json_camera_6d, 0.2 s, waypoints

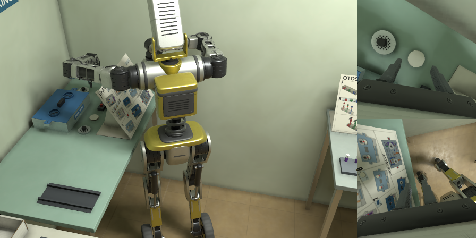R -132 -199 2050, 1 80 61, 98 10 -15, 26. L -478 -201 2283, 0 62 78, 100 -2 1, 70. Base. Camera 2105, -1 -79 -61
{"right": {"position": [-0.132, -0.199, 2.050], "rotation": [0.184, -0.597, 0.780, 0.983, 0.101, -0.155], "gripper": 0.026}, "left": {"position": [-0.478, -0.201, 2.283], "rotation": [-0.028, -0.782, 0.622, 1.000, -0.024, 0.014], "gripper": 0.070}, "base": [0.000, 0.000, 0.000]}

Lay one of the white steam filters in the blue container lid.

{"right": {"position": [-0.132, -0.199, 2.050], "rotation": [0.184, -0.597, 0.781, 0.983, 0.101, -0.155], "gripper": 0.026}, "left": {"position": [-0.478, -0.192, 2.297], "rotation": [-0.027, -0.782, 0.623, 1.000, -0.024, 0.014], "gripper": 0.070}, "base": [0.000, 0.000, 0.000]}
